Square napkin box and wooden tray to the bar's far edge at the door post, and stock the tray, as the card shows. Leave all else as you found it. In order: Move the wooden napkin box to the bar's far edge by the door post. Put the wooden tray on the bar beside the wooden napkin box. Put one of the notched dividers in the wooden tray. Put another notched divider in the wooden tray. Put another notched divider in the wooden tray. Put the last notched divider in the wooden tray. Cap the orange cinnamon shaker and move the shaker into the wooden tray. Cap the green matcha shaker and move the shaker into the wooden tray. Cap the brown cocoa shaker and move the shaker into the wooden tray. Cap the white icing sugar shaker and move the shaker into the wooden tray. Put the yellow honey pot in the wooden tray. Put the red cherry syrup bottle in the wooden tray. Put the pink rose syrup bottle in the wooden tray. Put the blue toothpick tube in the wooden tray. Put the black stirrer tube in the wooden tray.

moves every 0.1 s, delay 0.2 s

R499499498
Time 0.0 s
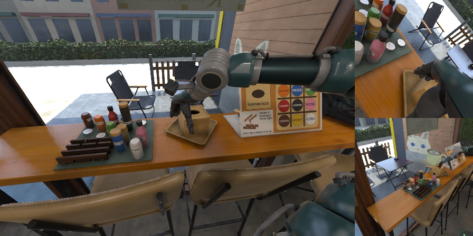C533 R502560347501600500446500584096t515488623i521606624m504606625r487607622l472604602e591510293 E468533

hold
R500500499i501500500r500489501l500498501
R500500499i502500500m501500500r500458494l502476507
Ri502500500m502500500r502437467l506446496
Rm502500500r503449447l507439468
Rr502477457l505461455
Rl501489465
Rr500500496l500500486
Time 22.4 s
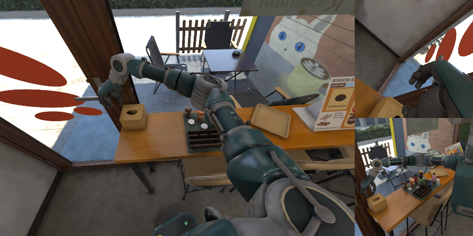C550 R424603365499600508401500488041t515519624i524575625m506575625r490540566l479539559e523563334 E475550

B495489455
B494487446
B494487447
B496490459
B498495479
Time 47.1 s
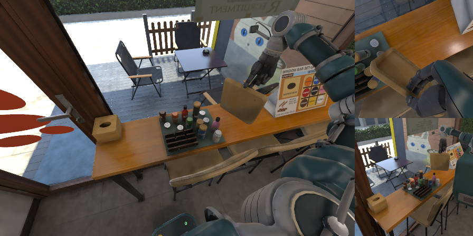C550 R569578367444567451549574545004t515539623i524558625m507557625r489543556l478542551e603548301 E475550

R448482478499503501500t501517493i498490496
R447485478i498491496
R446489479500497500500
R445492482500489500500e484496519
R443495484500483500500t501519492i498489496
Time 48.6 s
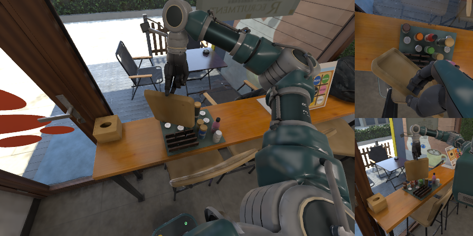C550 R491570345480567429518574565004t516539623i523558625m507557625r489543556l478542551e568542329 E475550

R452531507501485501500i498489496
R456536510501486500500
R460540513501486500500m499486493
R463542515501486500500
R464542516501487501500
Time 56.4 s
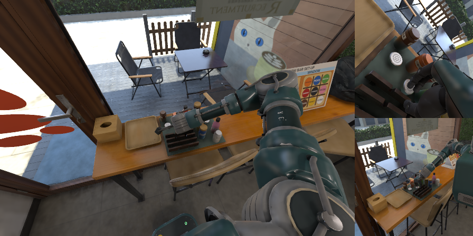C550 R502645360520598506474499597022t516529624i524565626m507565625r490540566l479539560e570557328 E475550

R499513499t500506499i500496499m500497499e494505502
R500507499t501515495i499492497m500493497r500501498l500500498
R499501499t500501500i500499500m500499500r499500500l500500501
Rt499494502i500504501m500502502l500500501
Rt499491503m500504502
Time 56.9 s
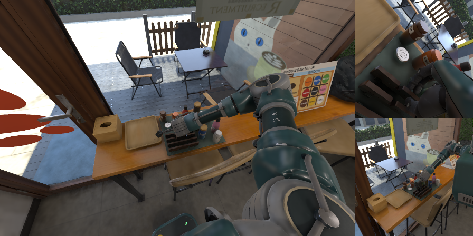C550 R502652360521598505474500597013t515533623i524561625m507562624r491540566l479539559e568559329 E475550

Rr500500501
Rt500502500i500498500m500497500
Rt500507500i500496500m500495500
Rm500495500
Ri500496500m500496500
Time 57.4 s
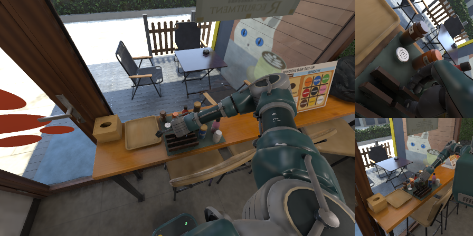C550 R502652360521598506474500597017t515530625i523563625m506562625r490540566l478539560e568559329 E475550

Rt501504498i500498499m500497499r500500499
Rt502512496i499495499m499494498r500500497l501500498
R500498499t502518493i499493497m499492496
R500488499m499492496r500500497l501501497
R500476499i499493497r500500497
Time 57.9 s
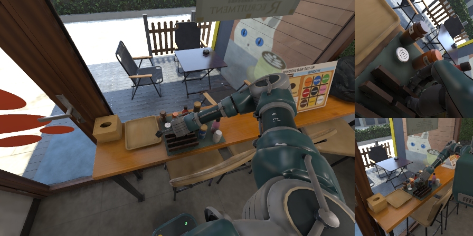C550 R502652360521598506474500597005t515538624i523558625m506557625r490540565l478539559e568559329 E475550

R499462498501500500500t501514495i499494498l501500498
R497454498r500500497l500500498e512479496
R486456501501500500500l500500498e499477502
R472466504r500501497l500500498
R457484508501499500500t501513495m500493497r500501497l500501498
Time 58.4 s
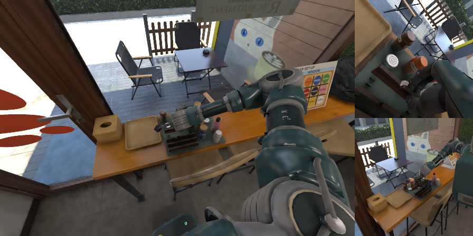C550 R501638360520598506474499597003t515539624i524557625m506557625r490540561l479540555e572553328 E475550

R449500510l500501498
R447507510t501512496r500501498l500501498
R447507509501500500500e450508511
R448507509i499495498r500501499l500501499e449507508
R447507509502500501500t501511496m500494497r500501499e447507505
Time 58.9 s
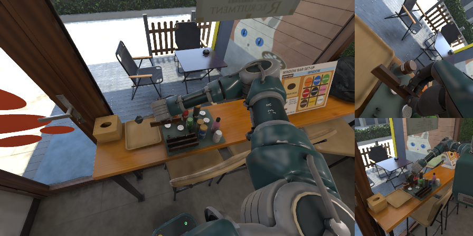C550 R481631365520598507473498596003t515539624i524557625m506557625r490541557l478541552e554551334 E475550

R447508509
R448507509502499501500r499501499
R455517507t500511496m499494497
R466525505
R481527503t500512496
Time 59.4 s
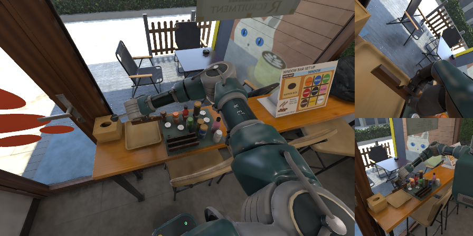C550 R454635370520598509473497596004t515538624i523557624m507557625r490542556l478542551e528555336 E475550

R494522501m499493497e488513495
R500512499
hold
R500501498501499500500
hold
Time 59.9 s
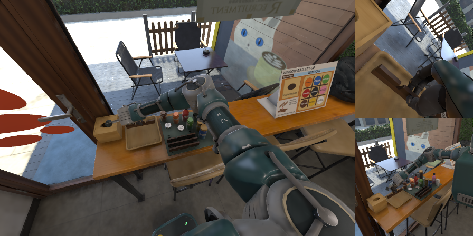C550 R445646372519598509473496596004t515538624i523557624m506557625r489543556l478542551e517564333 E475550

hold
R500506499500499500500
R500513498499497500500
R500515498
R499511498
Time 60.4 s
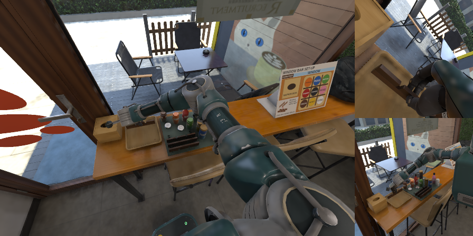C550 R445647372519598510472496596004t515538624i523557624m506557625r489543556l478542551e517565333 E475550

R499506498
hold
hold
R500500498t501509497i499496499m500495498
R500499498t500503499i500499499m500498499
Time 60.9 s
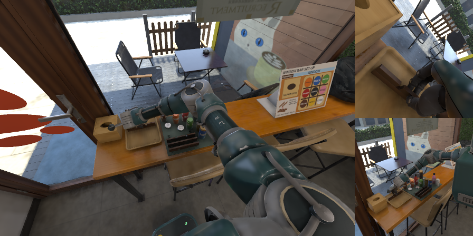C550 R444652372519598510469496595003t514538624i523557624m506556625r489543556l478542551e516568332 E475550

Rt500499500i500501500m500501500
R500498499t500499500i500501500m500501500
R500490499t500498500i500502500m500502500
R503481498499500501500t500498500i500502500m500502500
R515475494498501503500t500497500i500503500m500503500
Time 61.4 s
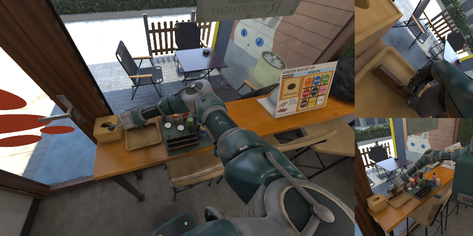C550 R445652372519598510469496595007t514537624i523558625m506558625r489543556l478542551e517567332 E475550

R529477490497501504500t500496500m500503500r500499502l500499502e535481509
R541485487497502504500m500503500r500499503
R547494484496501503500i500501501r500498507l501498505
R549499483496501503500t501499500r500500505l501499503
R549500483496501503500r500500503
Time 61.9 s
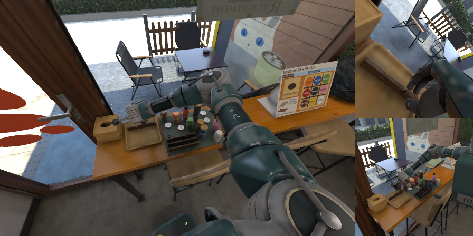C550 R455642369514599506471498596014t514532624i523562625m506562625r490542557l478541553e531559336 E475550

R549501483497501503500r500500502l501499503e551495492
R549500483497502503500r500500502e550493489
R549500483497502503500e552494485
R549501483496501503500t500499500r500500502l500500502e552496481
R546501484496501503500
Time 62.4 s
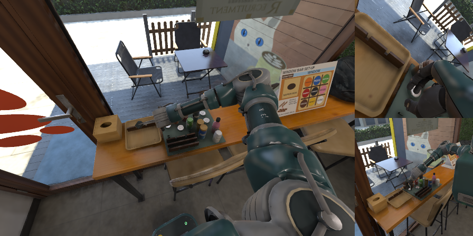C550 R480643361508600501473502596016t515532624i523562626m506563625r490541563l479539558e557557333 E475550

R541502486497501503500
R530506489498501502500r500499501
R518509493498501502500
R507507496
hold
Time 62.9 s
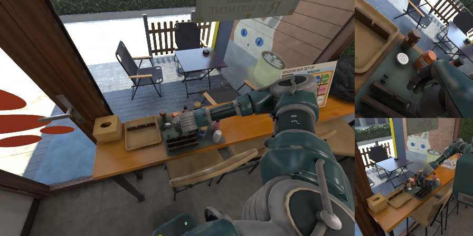C550 R502644354503600495475505597017t515531624i523562626m506563625r490541566l478539560e580557323 E475550

hold
hold
R500506499
R499513500500499499500
R499516499
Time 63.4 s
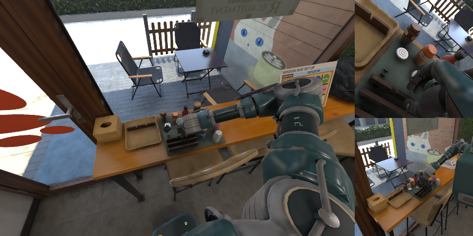C550 R504646353502600494475506597017t515531624i523562626m506563625r490540566l478539560e582557322 E475550

R499513499
hold
hold
R499499498
hold
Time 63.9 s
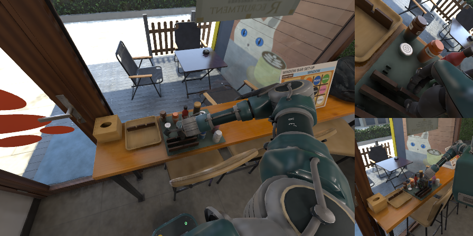C550 R504652354503600494474507596017t515531624i523562626m506563625r490540566l478539560e580560323 E475550

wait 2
Rt500504500i500495500m500495500
hold
Ri500495500m500495500
Rt500503501
Rt500501499i500498499m500499499
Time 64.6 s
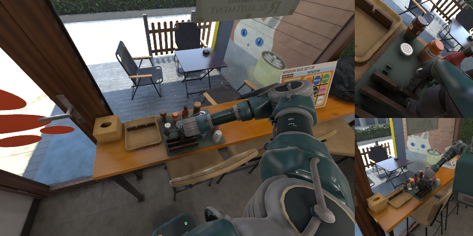C550 R504652354502600494474506596009t515534624i524558626m506558625r490540566l478539560e580560323 E475550

Rt501514495i499492497m500493497r500500498l501500498
Rt503523490i498487495m500489494r500500497
Rt503524490i497487495m500488494l501500497
R499494498m499489495r500500497e501496500
R499484498t502521491i497488495m498490495r500500497l501500497e504490499
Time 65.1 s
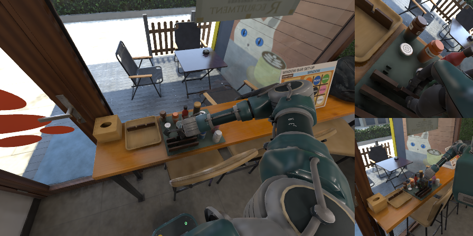C550 R504652354502600494474506596003t515537623i524555625m506555624r490540565l479539558e580560323 E475550

R489479500501500501500t502519493i498489496m498491496e497490503
R472481501502500501500t502517494i499490496m500492496r500500497l500501498
R455488503502499500500t502515495i499491497m500493497l500500498
R448494504503499500500t502513495i499493497m500494497r500501497l500500498
R446498503503499501500t501511497i498494498m499495498l500501498
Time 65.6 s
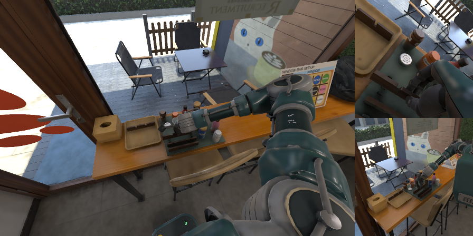C550 R496645354501600496474504596003t515537624i524555625m506555624r490540560l479540554e577557325 E475550

R447499503503500501500t501509497i499495498m500496498r500501498e453506516
R447499503503500501500t501508497i499495498r500501498l500501499e452506513
R447498503503499501500t501508497l500501499e451506510
R448500502503499501500r500501499e452506507
R451500503t501511497i499495498m499495498r500502499l500501499
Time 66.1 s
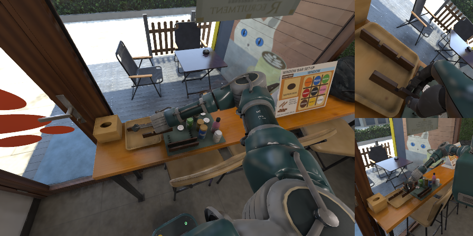C550 R469644357500600500473500596004t515536624i524555625m506556625r490541557l478541552e554561334 E475550

R460502502503500501500t502513496i498493498m499494497
R474507501t502514496m499493497
R487509499
R495504499t502512496
Rt501509497i499494498m500495498
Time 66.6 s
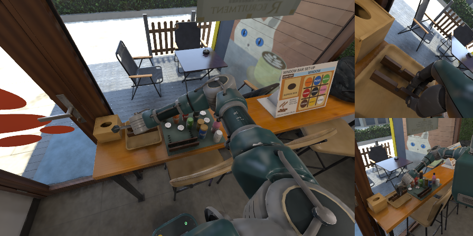C550 R450646358500600504473496596003t515537624i523555626m506555625r490543556l478542551e534564335 E475550

R500499499501500500500t501507498i500495498m500496498
Rt501505498i500496498m500497498
Rt501504499m500497499l501500501
R499503499500499501500t500504499i499497499m500498499r500500502
R499509499499498502500t501508498i499496499m500497499
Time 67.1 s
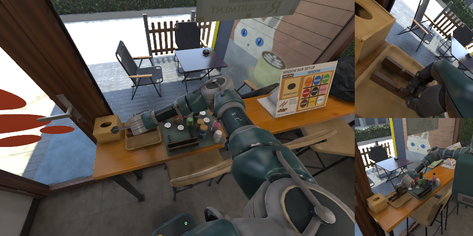C550 R449646358499600505473495596004t515536624i524555625m506555625r490543556l478542551e532565335 E475550

R500513500498498502500t501510497m500496498r499500500
R500512500499498501500i499495498
R500508499t501508498
Rt501506498
Ri499496499
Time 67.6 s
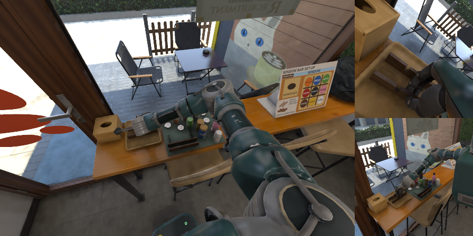C550 R449651359497600503470497595004t515536624i524555625m506555625r490543557l479542552e533568334 E475550

Rm500497499
Rt501508498
Rt500504499i500498499m500498499
Rt500499500i500500499m500499500
R500499498i500501500m500501500
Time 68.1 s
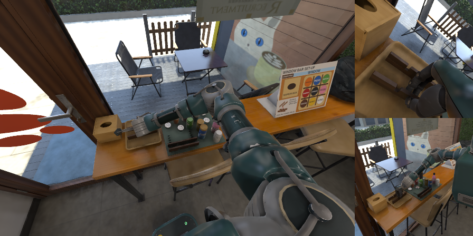C550 R449652359497600503470496595004t515536624i524555626m506555625r489543557l479542552e533569334 E475550

Rt500498500i500502500m500502500
R500493499t500498500i500503500m500503500
R500483499t500497500i500503500m500503500e502489502
R510477497499501499500i500506500m500505500r500498502l500499502e512484503
R527478492r500498504l501498503e528483502
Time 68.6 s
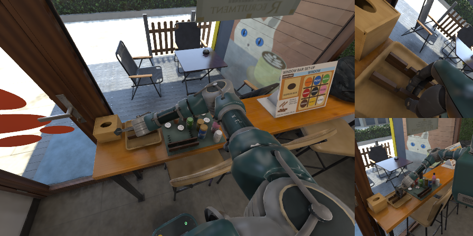C550 R449650359497600503470496595010t515533624i524557625m506558625r489543557l479542552e533568334 E475550

R544485489498501499500r501497505l501497504e540485500
R552492487498501499500m500502500r500499506l500499505
R554499487497501498500
R553500487497501498500r500501503l500500503
R553500487r500500502e549494485
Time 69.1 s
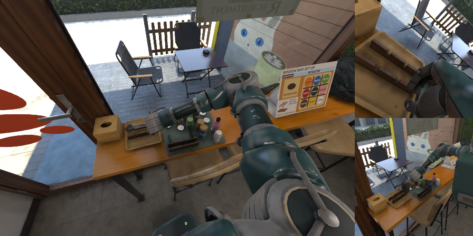C550 R465643355498600501471499596017t515531624i524563625m506562625r490540562l479539556e549561335 E475550

R554500486498501499500l501500501e548491482
R553500487498501499500r500500501
R551502487498501498500
R542505489498501498500
R527508492498501499500
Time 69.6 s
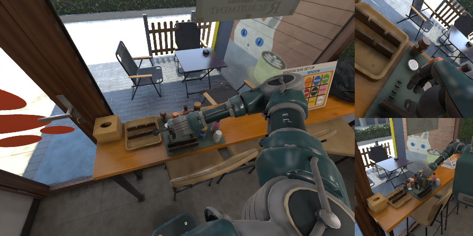C550 R495643349500600497473503596017t515531624i524563625m506563625r490540566l479539559e574558327 E475550

R513508496
R504505498
hold
hold
hold
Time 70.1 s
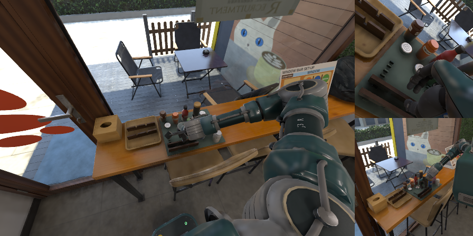C550 R505646347502600495474506596017t515531624i524563625m506563625r490540566l479539559e584558320 E475550

R500507499499501499500
R500514499
R500515499
R500511498
R500507498
hold
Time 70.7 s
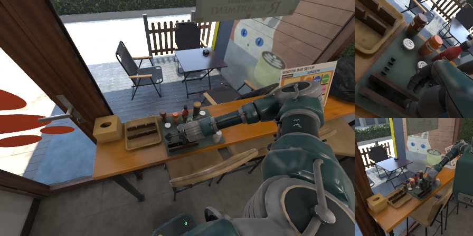C550 R506651347503600494475507597017t515531624i524563625m506563625r490540566l479539559e583560321 E475550

hold
hold
Rt500505500i500496500m500496500
hold
Ri500495500m500496500
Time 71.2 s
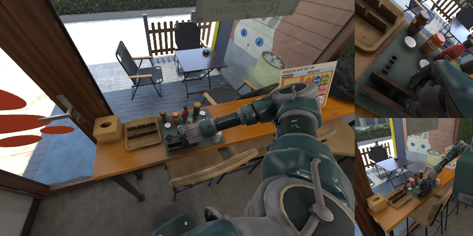C550 R506653347502600494475507597017t515531624i524563625m506563625r490540566l479539559e582561321 E475550

Ri500498500
Rt501509498i499496499m500496499r500500499
Rt500501500i500498500m500499500r499500500
Rt500506498i499496499m500498499r500500499
Rt501516494i498491497m499493497r500500497l500500498
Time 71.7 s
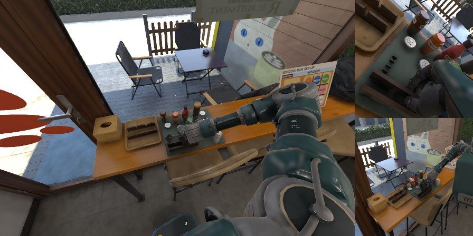C550 R506653347502600494475507597005t515537624i524558625m506558625r490540566l479539559e582561321 E475550

R499494499500499500500t503523490i498489495m499490495
R499484499500498500500t502520492r500500497l501500497e506489498
R498476499501494501500t502518493i498490496m500491496r500500497e510485495
R495473499501487501500l501501498
R490476501501483501500m499492497r500500497l500500498
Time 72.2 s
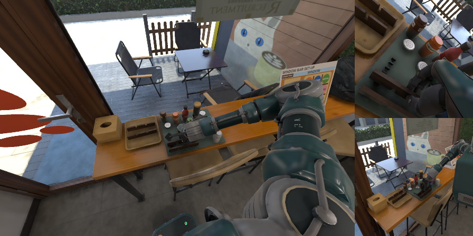C550 R506648347502600494473507596003t515539623i524556625m506557624r490540562l479539557e583558321 E475550

R483482503501481501500t502516494i499491497l500500498
R476490505501481501500t502515494m499493497r500501497l500500498
R470495507501480501500t502514495i499492497l500501498
R467498508501481502500t502513495m500494497r500501498l500501498
R467499507501481502500t501512495i498493497r500501498
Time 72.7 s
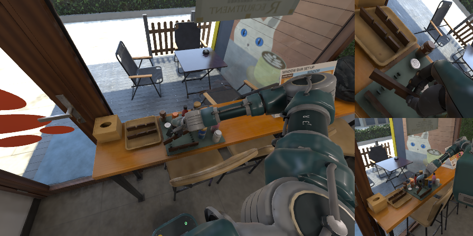C550 R498640349502600496444505583003t515539624i524556625m506557625r490541559l479540553e584553320 E475550

R467499507501481502500t501512496i498494498l500501499e473491516
R467499507501481502500t501512496m500495498r500501499l500501499e471490516
R466499507501481501500t502514495i499493497m500494497r499501499e472495514
R467499507501481501500i499492497r499502499e473499513
R467499507501481502500e471500512
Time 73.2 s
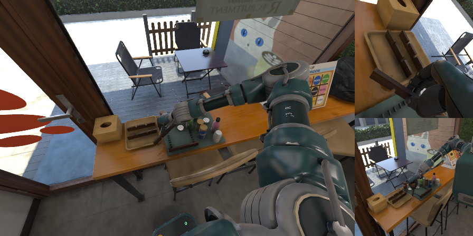C550 R481640353501600498419502559004t515538624i523557625m506557625r490542556l478541551e572549328 E475550

R467499508501481502500e472502510
R466499507501481502500e471507509
R466499507501480502500e473511507
R467499506502480501500
R467499507502481501500
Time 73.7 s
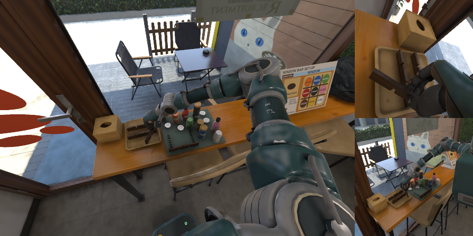C550 R465639357500600498405501531003t515538624i524556625m506557624r490543556l478542551e557550333 E475550

R466499506501481502500
R466499507501480502500
R468501506501480502500
R471504505502482502500
R479506503502485501500
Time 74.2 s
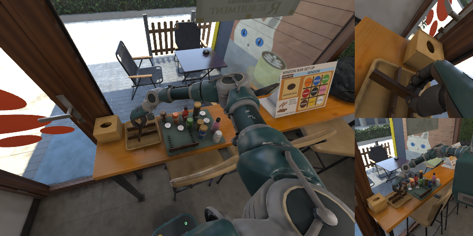C550 R448639361498600499400498496003t515538624i524556625m506557624r490543556l478542551e543562335 E475550

R488506501501488501500
R496504500501493501500
hold
R500500499501499500500
hold
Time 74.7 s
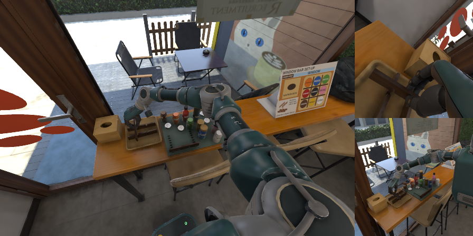C550 R439642363496600499404496472003t515538624i524556625m506557624r490543556l478542551e530571333 E475550

hold
hold
R500507498500501499500
R501516498500502498500
R500522497e491510497
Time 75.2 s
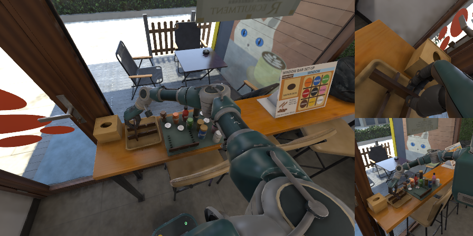C550 R439642363496600500404496471003t515538624i524556625m506557624r490543556l478542551e530571333 E475550

R499520498e491510497
R499515498
R500511499
R500505498
hold
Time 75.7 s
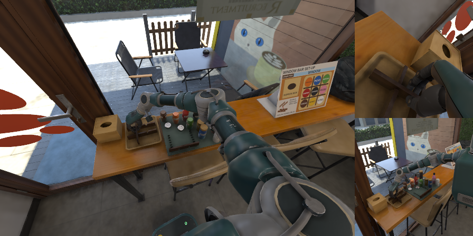C550 R439651363497600499404497473003t515538624i524556625m506557624r490543556l478542551e527575332 E475550

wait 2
Rt501507498i499496499m500497499
R500499498t499500500i500500501m500499500
Rt500499500i500501500m500501500
R500498499t500499500i500502500m500502500
R500491499500502500500t500498499i500502499m500503499
R501483498500504500500t500498500i500503500m500503500
R505479497500510500500t500497500
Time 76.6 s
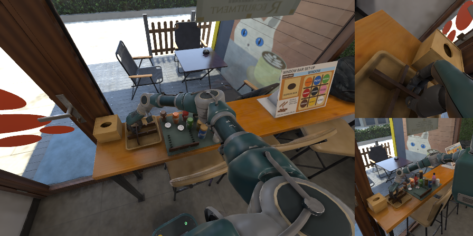C550 R439652363497600500404497473007t515536624i524558625m506558625r490543556l478542551e527575332 E475550

R511481495500515500500t500497501i500503500m500502501r500498504l501498504
R520486491500518500500r500499503l500499503e531473506
R527492488500519499500t500498500i500502500m500502500r500498507l501498506
R531496487500519499500m500501500r500499504l500500503
R531498486499519500500r500500504l500500503
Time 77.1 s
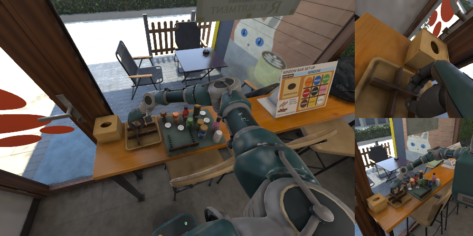C550 R444644361498600500400498492014t515532624i524561625m506562625r490542559l478540554e537566335 E475550

R530500486499519500500r500500502l500500502e521474499
R529500486499518500500r500500502e526488496
R529500485499518499500r500500502
R531500485499519499500r500500502l501500501
R532499486500519499500r500499501
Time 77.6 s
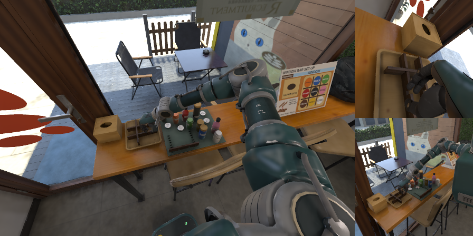C550 R461644356498600501404498529016t515532624i524562625m507563625r490541564l478539558e551552335 E475550

R532500486500519500500r500499501
R531500487500519500500
R531500487500520499500e529507485
R531499487500519499500
R531500486500519499500
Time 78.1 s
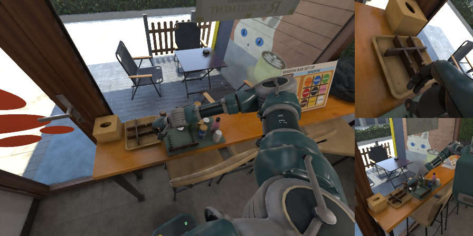C550 R478643350499600501420498560016t515532624i524562625m507563625r490540566l479539559e571560328 E475550

R531500487499519499500
R531500487499519499500
R532500486500519500500
R533501485500519499500
R530502487500518499500
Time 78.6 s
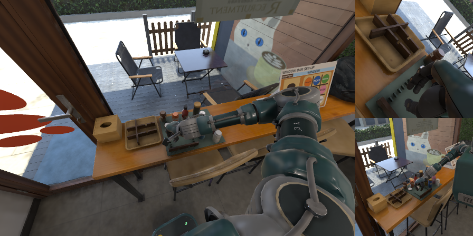C550 R494644344500600501445499583016t515532624i524562625m507563625r490540566l479539559e583563320 E475550

R525505489500517499500
R517507492500514499500
R508507495500510499500
R501504498500506500500
hold
